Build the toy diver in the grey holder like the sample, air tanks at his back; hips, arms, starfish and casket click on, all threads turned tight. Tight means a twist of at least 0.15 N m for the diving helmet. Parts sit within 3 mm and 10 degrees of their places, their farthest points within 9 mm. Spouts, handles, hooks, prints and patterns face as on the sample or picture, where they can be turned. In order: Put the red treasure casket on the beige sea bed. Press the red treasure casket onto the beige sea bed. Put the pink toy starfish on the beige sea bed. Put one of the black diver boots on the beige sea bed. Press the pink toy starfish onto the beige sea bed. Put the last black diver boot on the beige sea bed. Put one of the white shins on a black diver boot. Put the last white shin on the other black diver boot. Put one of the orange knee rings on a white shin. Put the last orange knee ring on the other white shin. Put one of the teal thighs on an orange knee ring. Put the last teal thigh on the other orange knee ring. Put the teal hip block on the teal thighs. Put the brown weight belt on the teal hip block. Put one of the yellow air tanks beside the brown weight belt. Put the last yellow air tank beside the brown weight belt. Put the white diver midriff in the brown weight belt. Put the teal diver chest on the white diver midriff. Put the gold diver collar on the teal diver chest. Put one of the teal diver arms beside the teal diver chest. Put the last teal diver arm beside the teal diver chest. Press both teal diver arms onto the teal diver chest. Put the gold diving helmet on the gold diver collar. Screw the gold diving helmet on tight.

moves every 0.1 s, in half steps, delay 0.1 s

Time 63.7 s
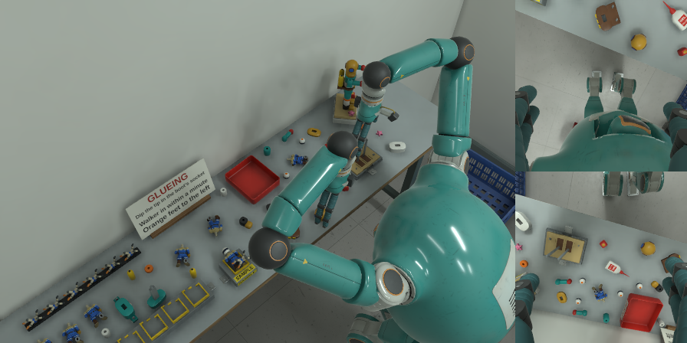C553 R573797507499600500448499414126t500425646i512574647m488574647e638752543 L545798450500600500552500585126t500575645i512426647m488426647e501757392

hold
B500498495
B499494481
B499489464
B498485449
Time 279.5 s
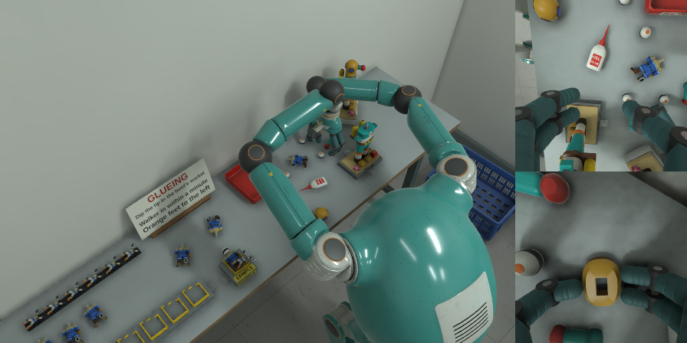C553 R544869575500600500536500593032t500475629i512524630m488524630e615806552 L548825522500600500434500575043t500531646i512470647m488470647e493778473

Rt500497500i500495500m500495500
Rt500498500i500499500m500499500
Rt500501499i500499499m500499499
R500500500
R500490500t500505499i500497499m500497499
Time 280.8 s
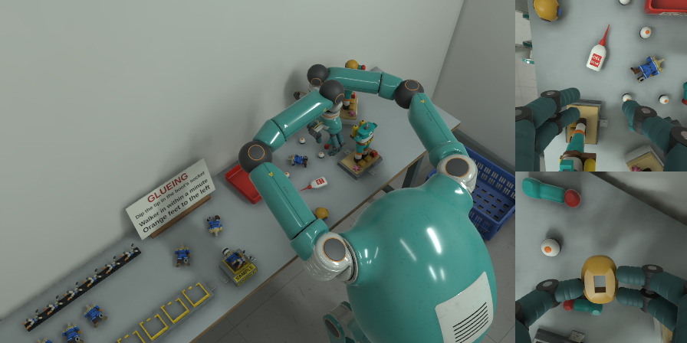C553 R544856575500600500536500593029t500475630i512521631m488521631e615800552 L548825522500600500434500575043t500531646i512470647m488470647e493778473

hold
R500500500
R500490500500496500500
R502474498500490500500
R504450496500482500500t500508496i500493497m500493497
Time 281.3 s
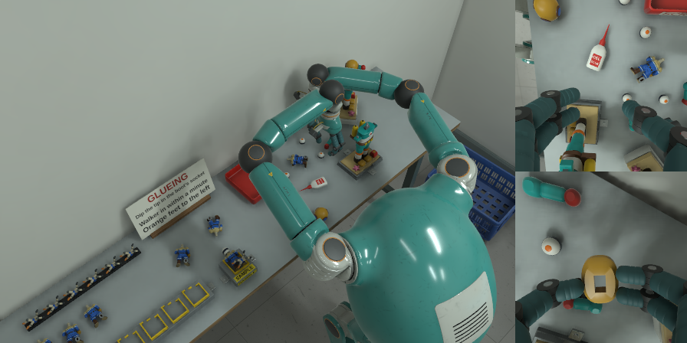C553 R545856575500600500535500594029t500476630i512521631m488521631e615799552 L548825522500600500434500575043t500531646i512470647m488470647e493778473

R510428494500472500500e506460498
R522410486500462500500e522452500
R536404473500456500500e534450499
R551410463500454500500
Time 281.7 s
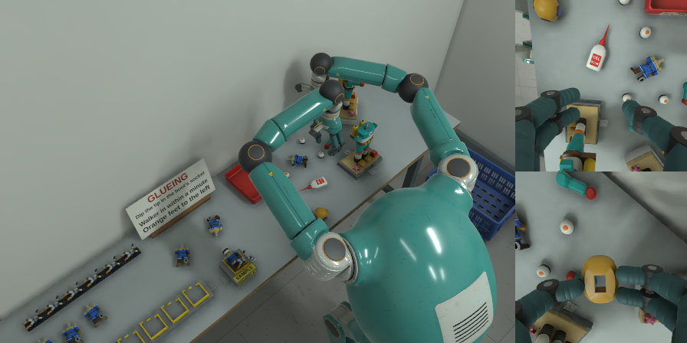C553 R548838572500600501511499599029t500475630i512521631m488521631e620789552 L548825522500600500434500575043t500531646i512470647m488470647e493778473

R563420455498454500500
R569436451498458500500
R569454451500464498500e570470495
R557470459500472498500e560468491
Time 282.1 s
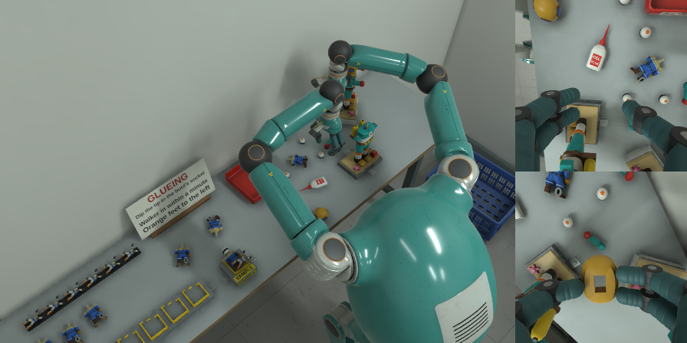C553 R560823564499600501481499598029t500475630i512521631m488521631e632784552 L548825522500600500434500575043t500531646i512470647m488470647e493778473

R546480467498478498500e548478491
R540486471498482498500
R538486473498482500500
R538484473498482500500
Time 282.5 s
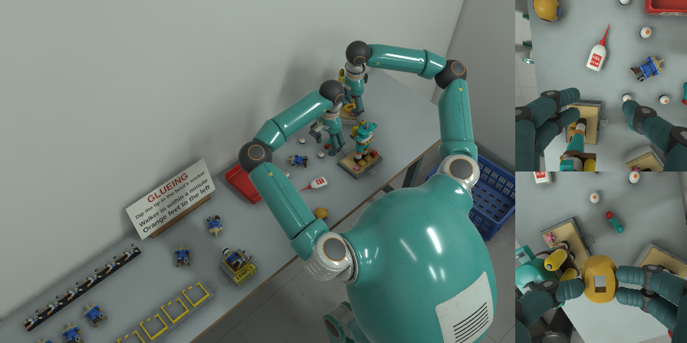C553 R572818555500600501461499592029t500475630i512521631m488521631e645778550 L548825522500600500434500575043t500531646i512470647m488470647e493778473

R540486473498482498500
R538488473500482500500
R538490473500482500500
R538494473498480500500
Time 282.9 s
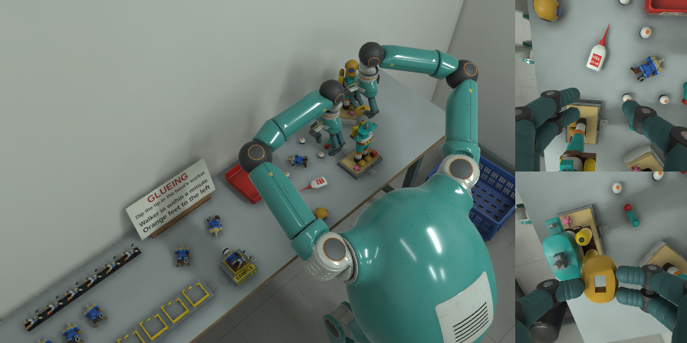C553 R580815550500600501450499587029t500475630i512521631m488521631e651778549 L548825522500600500434500575043t500531646i512470647m488470647e493778473

R538498473498480500500
R530504480500482498500
R518510486500484498500
R508508494 L498500500
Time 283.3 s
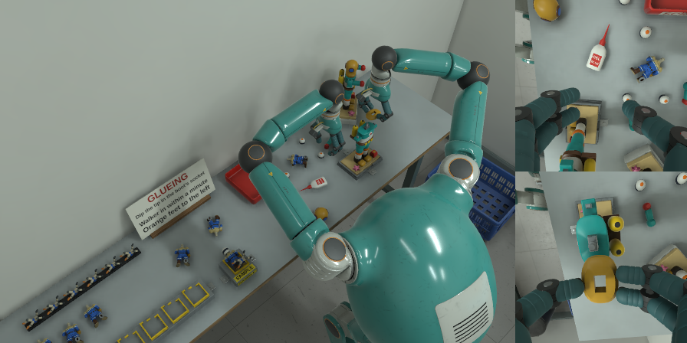C553 R588814544500600501438499578029t500475630i512521631m488521631e659778547 L548825522500600500434500575043t500531646i512470647m488470647e493778473

hold
hold
hold
R492502494
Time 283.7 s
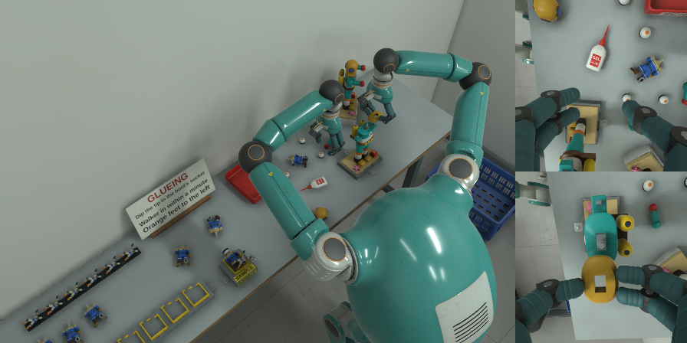C553 R589815543500600500435500576029t500475630i512521631m488521631e660779547 L548825522500600500434500575043t500531646i512470647m488470647e493778473

R482502488
R474500482500498498500
R472500480e470490504
R478502484
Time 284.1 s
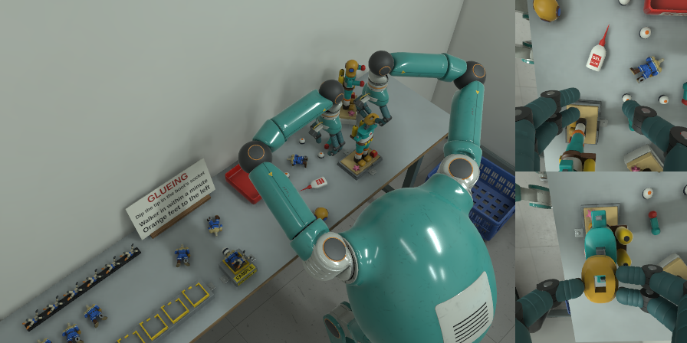C553 R585816540501600500434501575029t500475630i512521631m488521631e656779548 L548825522500600500434500575043t500531646i512470647m488470647e493778473

R486504490
R494510496498500500500
R498516500
R500516500
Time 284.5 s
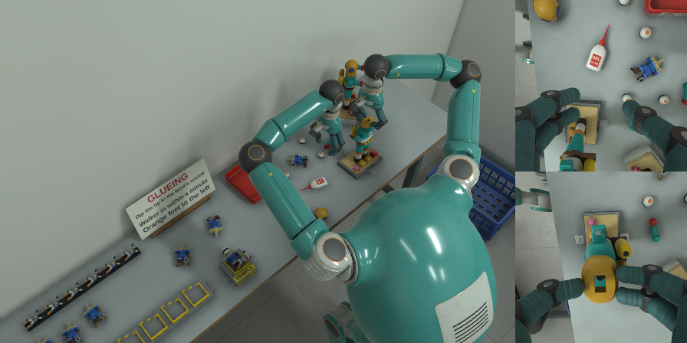C553 R582817538501600500434501576029t500475630i512521631m488521631e653778548 L548825522500600500434500575043t500531646i512470647m488470647e493778473

R502516500
R500516500
R500514500
R500508500
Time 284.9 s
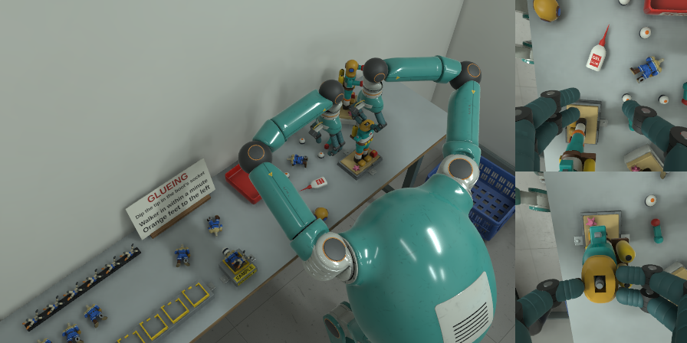C553 R582821538501600499434501575029t500475630i512521631m488521631e653779549 L548825522500600500434500575043t500531646i512470647m488470647e493778473

hold
hold
R500506500
R500510500t500506497i500495498m500495498
R500508500t500502499i500498499m500498499
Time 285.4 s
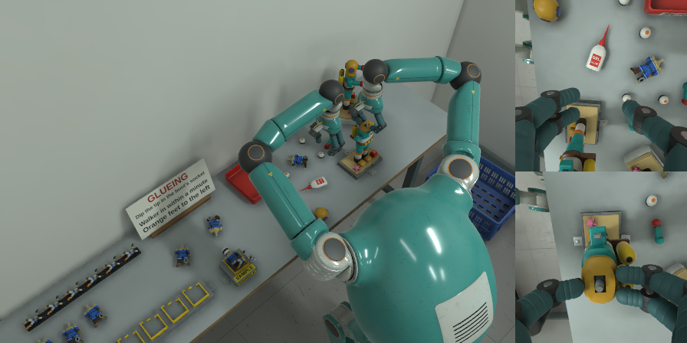C553 R582822538501600499434501575029t500475630i512521631m488521631e653780549 L548825522500600500434500575043t500531646i512470647m488470647e493778473

Rt500499500i500501500m500501500
Rt500498500i500503500m500503500
Rt500496500i500504500m500504500
Rt500494500i500507500m500507500
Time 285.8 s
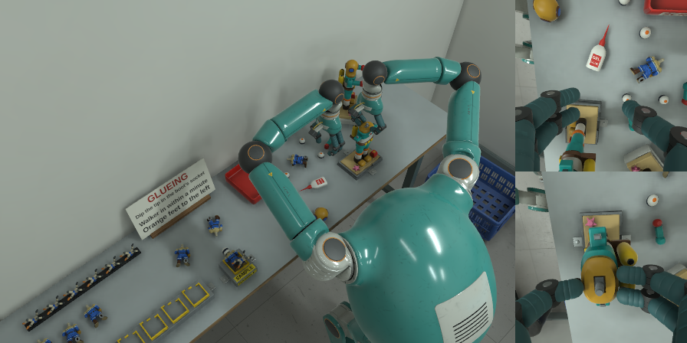C553 R582823538501600499434501575033t500474630i512523631m488523631e653780549 L548825522500600500434500575043t500531646i512470647m488470647e493778473

Rt500496500
hold
hold
hold
hold
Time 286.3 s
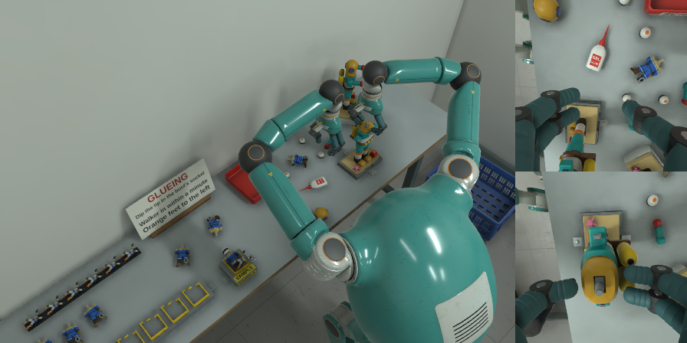C553 R582823538501600499434501575042t500470630i512529631m488529631e653780549 L548825522500600500434500575043t500531646i512470647m488470647e493778473

hold
R500494500502510500500
R500488502502522500500
R498480502500540500500
R496474504500558500500t500498500i500503500m500503500
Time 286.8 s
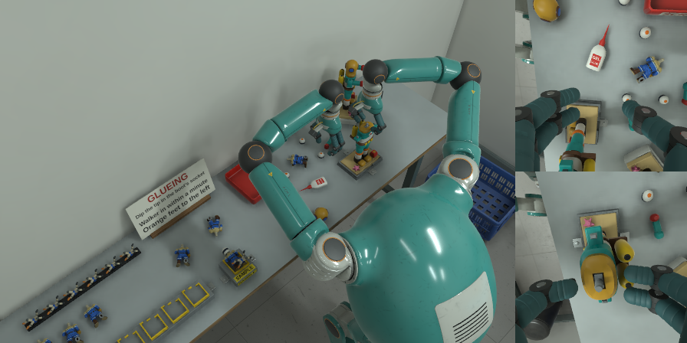C553 R582820539501600500449501586042t500470630i512529631m488529631e653779549 L548825522500600500434500575043t500531646i512470647m488470647e493778473

R492472506502574500500t500494505i500511510m500511510e492478494
R488476510502584500500t500489512i500510512m500510512e488476494
R482484516502588500500t500489512e482480496
R478492520502588498500i500505506m500505506
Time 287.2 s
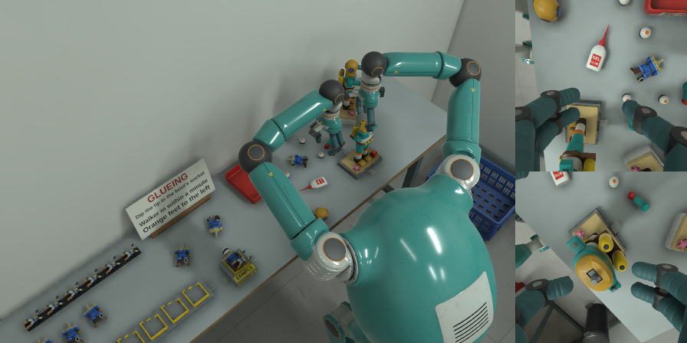C553 R580816541501600499499501600060t500462638i512539641m488539641e652776548 L548825522500600500434500575043t500531646i512470647m488470647e493778473

R474498524504588498500
R470506528504588500500t500499501
R468512530502590500500
R466516532502590500500e474494500
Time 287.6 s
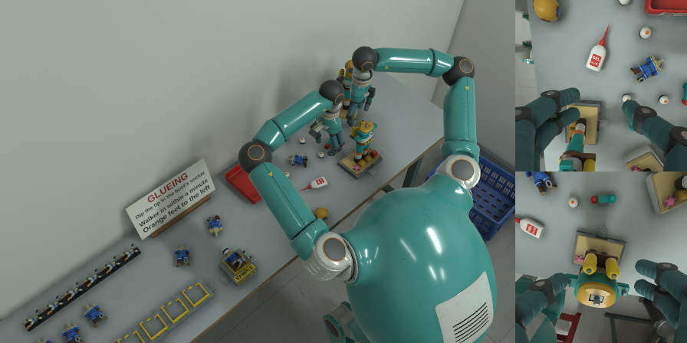C553 R573816547502600499569500573069t500457643i512543645m488543645e645774548 L548825522500600500434500575043t500531646i512470647m488470647e493778473

R467518534504590500500e472490498
R464518533504588500500
R466520530502588500500
R468522530502590500500
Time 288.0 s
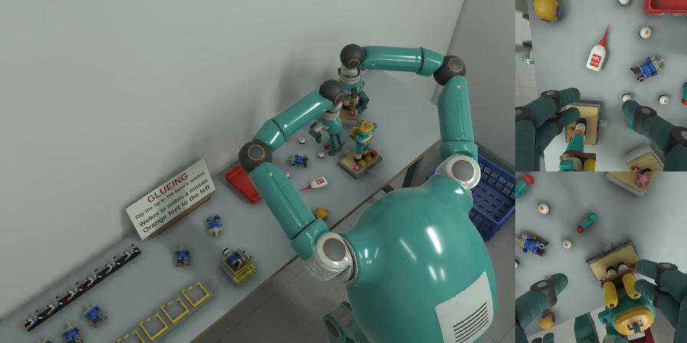C553 R566820554502600499598499522069t500457643i512543645m488543645e639773548 L548825522500600500434500575043t500531646i512470647m488470647e493778473

R472524528504590500500
R476528522504588500500
R482532518502588500500e486502500
R484536514502590502500e488500500
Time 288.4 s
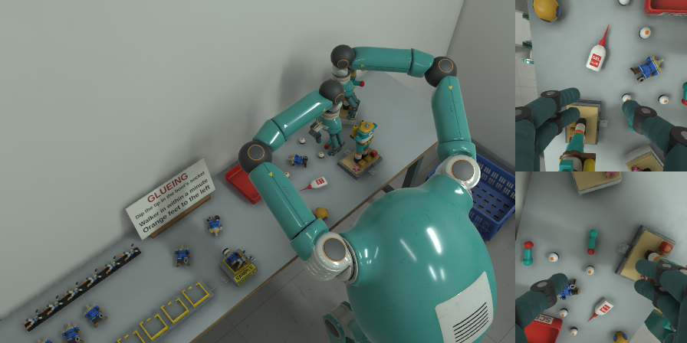C553 R560827560501600499585498448069t500457643i512543645m488543645e633774549 L548825522500600500434500575043t500531646i512470647m488470647e493778473

R488540510504590500500e492502500
R492544508502588500500
R496548504502588500500
R500550500502590500500
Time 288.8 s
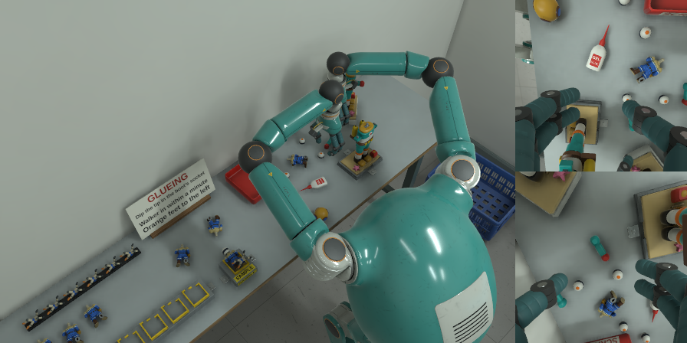C553 R558836562500600499533499406069t500457643i512543645m488543645e631776549 L548825522500600500434500575043t500531646i512470647m488470647e493778473

R500550498502590500500
R500550500502588500500e500506502
R500546500502580500500e498506502
R500538500502568500500e496506502
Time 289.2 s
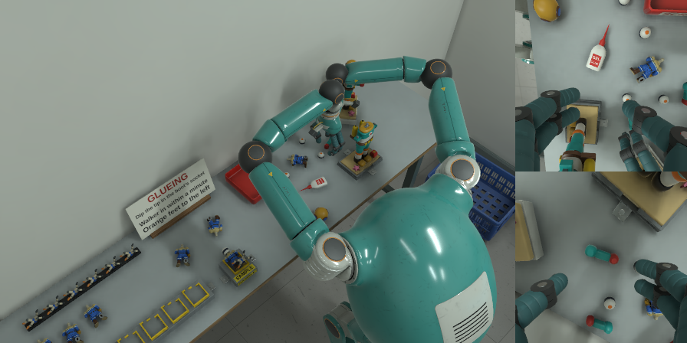C553 R558847562500600500469500405069t500457643i512543645m488543645e631778550 L548825522500600500434500575043t500531646i512470647m488470647e493778473

R500528500500548500500e496506502
R500516500500528502500e500500500
R500506500500512500500e500500500
R500500500500504500500
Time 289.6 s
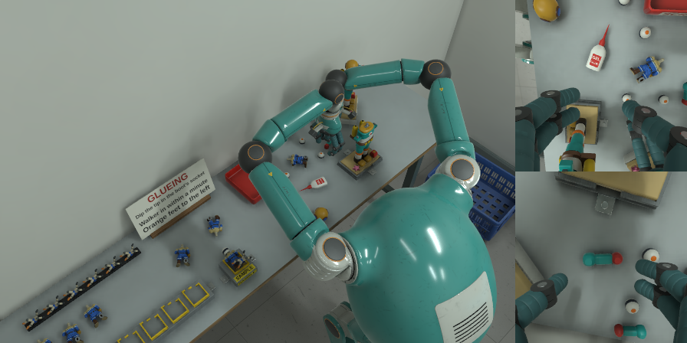C553 R558851562500600500446500416069t500457643i512543645m488543645e630778550 L548825522500600500434500575043t500531646i512470647m488470647e493778473

hold
hold
Rt500498501i500501500m500501500
Rt500490504i500509503m500509503
Rt500479505i500520504m500520504
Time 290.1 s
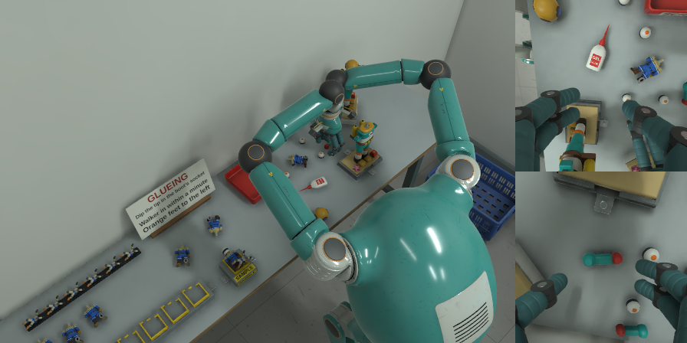C553 R558851562499600500446499416073t500454644i512545645m488544645e630778550 L548825522500600500434500575043t500531646i512470647m488470647e493778473

Rt500473502i500526502m500526502
Rt500481500i500523499m500523499
Rt500487497
hold
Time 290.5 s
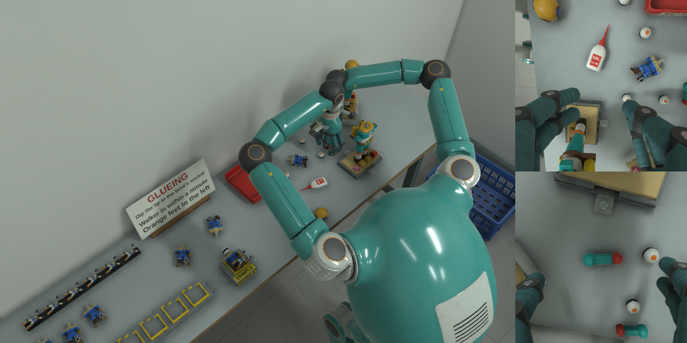C553 R558851562499600500446499416126t500429647i512572647m488572647e630778550 L548825522500600500434500575043t500531646i512470647m488470647e493778473

Rt500496499
hold
Rt500501500i500499500m500499500
Rt500513500i500490500m500490500
R500504500i500488500m500488500
